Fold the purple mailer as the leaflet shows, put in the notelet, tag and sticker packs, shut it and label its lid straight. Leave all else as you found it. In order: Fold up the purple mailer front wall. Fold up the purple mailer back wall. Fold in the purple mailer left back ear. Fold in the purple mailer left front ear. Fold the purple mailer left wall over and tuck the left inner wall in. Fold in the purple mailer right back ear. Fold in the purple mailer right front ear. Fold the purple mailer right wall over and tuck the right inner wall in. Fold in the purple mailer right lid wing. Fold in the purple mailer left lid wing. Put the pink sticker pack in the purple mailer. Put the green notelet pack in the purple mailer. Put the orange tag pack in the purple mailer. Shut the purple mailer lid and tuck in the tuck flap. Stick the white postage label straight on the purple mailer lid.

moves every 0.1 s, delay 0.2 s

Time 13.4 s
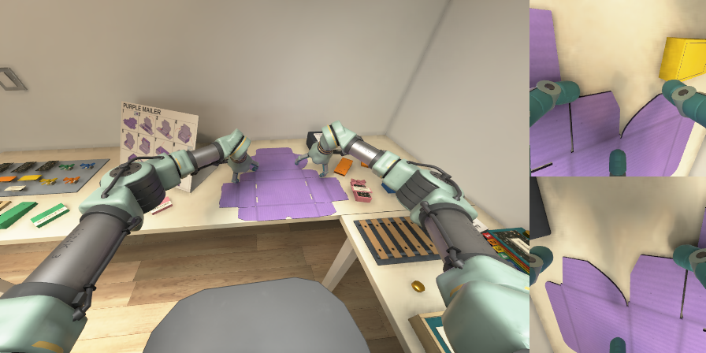C541 R555618406497586552448543426121t500429647i558528648m439535647e595573316 L476620397496586551438457566085t500553647i541478646m455474647e430564315 E493540

R476505452494500500500i507512498 L476503451494499499500i508492500
R470505455494500501500i506513498 L469503455494499499500i509492500
R466505459494500501500i506513498 L465504459494500499500i510492500
R466506465495501501500i506514497e492499505 L465504464494500500500i511492500
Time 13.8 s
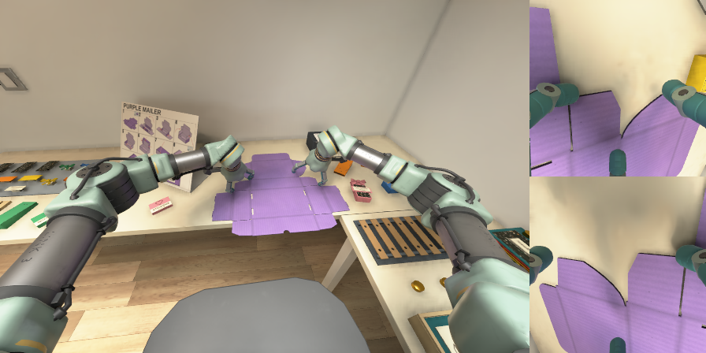C541 R548618393497588547449539423123t500429647i560531647m439535647e599573314 L470620383496588547437461568086t500553647i540475646m455474647e417562312 E493540

R469506470495501500500i506514497e489497507 L469504470495500500500i512493500
R478506479i505514497 L478504480i513493500
Ri504514497 L487503488i514493500
Ri502513498 Li515493500
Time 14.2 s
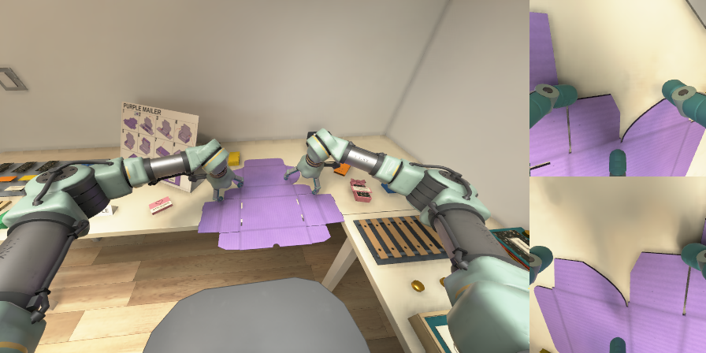C541 R540618384498590543449536422126t500429647i563534646m439535647e597571316 L461621373497590543437465569086t500553647i541474646m455474647e406561308 E493540

Ri501513498 Li516493500
hold
Ri500512498 Li516493500
hold
